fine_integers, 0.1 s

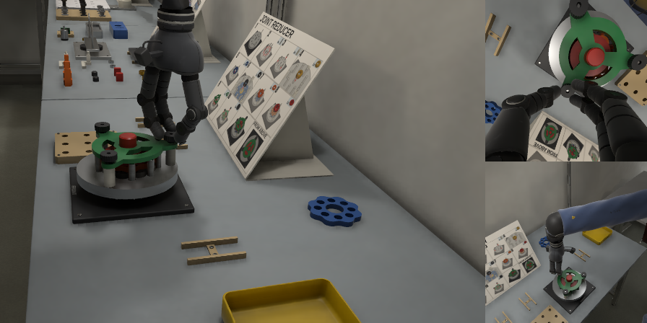R 560 -507 118, 0 0 -100, -27 96 0, 15, tips 0 -20 176, 15 18 178, -15 17 178. Base. Camera 140 -1259 450, 56 72 -41, 81 -58 8
55982,-50714,11813,4250,-31101,-43,1541,0,-2028,17597,1517,1810,17805,-1517,1717,17774,0,0,0

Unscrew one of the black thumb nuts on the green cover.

56125,-50683,11748,10522,-29643,-117,58,0,-1301,17316,1517,1100,17548,-1517,1061,17540,1,4,0
